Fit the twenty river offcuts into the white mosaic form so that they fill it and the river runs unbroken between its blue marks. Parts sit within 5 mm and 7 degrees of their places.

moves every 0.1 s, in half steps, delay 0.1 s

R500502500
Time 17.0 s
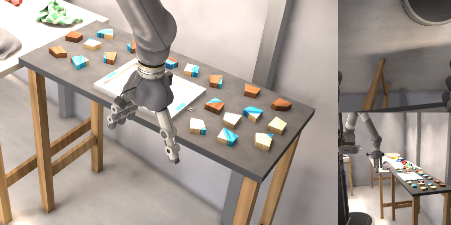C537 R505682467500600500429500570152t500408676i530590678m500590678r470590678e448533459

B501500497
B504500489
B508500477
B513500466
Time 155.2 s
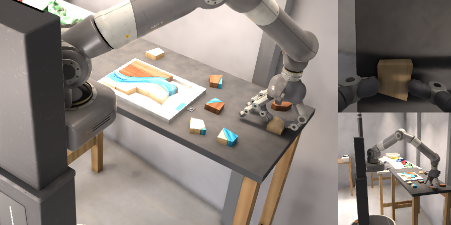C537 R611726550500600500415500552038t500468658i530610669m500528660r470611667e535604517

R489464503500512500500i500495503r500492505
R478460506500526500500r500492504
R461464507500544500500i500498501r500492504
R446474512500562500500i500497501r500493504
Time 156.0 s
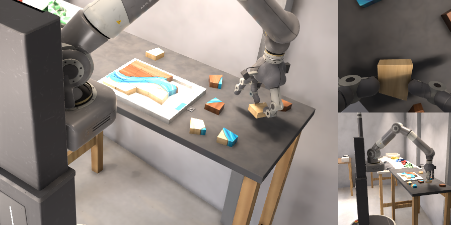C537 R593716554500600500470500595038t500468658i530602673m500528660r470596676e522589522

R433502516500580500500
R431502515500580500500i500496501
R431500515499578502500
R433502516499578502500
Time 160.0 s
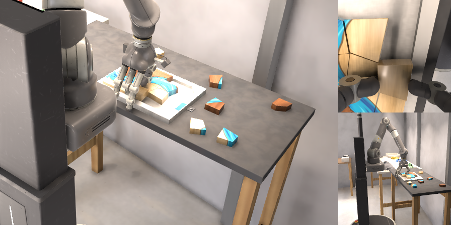C537 R497723577498600502449501414038t500468658i530595676m500528660r470595676e449572552

R498510499
R498506499
hold
R500504500
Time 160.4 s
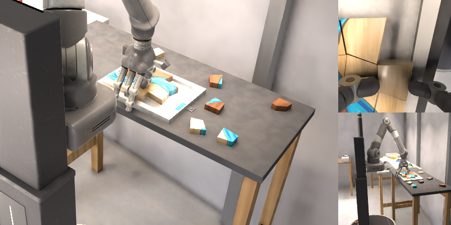C537 R496725577498600502449501414038t500468658i530595676m500528660r470595676e450573554

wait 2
Rt500506497m500492497
Rt500502499m500497499
Rt500499500m500501500
Rt500497500m500502500
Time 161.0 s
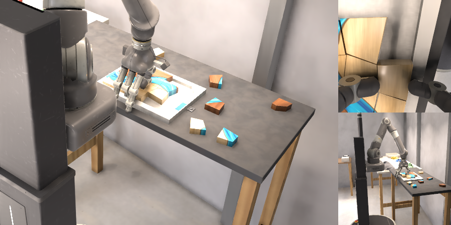C537 R496725577498600502449501414038t500468658i530595676m500529660r470595676e450573554

Rt500496500m500503500
Rt500498500i500509496m500503500r500509496
Ri500516492r500517491
Ri500517491r500517490
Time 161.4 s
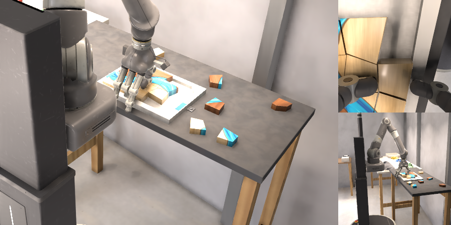C537 R496725577498600502449501414044t500465658i530603672m500532660r470603673e450573554

Ri500516489r500516490
R500496500t500501500i500514489r500514490
R502490501t500499500i500511491m500502500r500511491
R501482505500496500500i500507494r500507494
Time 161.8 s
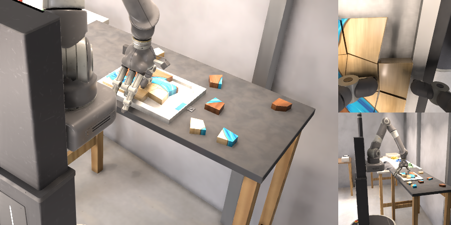C537 R496724577498600502449501414044t500465658i530619661m500532660r470619662e450573553

R503478518500492500500i500504497
R509478547498478499500r500502498
R514482578498462499500t500499500
R520490600498450499500
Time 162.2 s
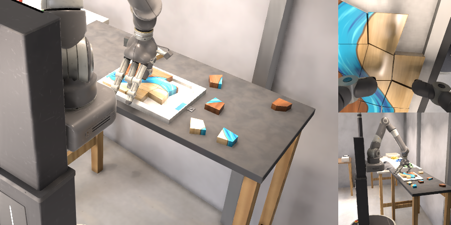C537 R498718587498600501464500407047t500464658i530625657m500534660r470624657e448573553

R522496613500444500500
R523500618500442500500
R523502618501442498500
R523502618503442499500
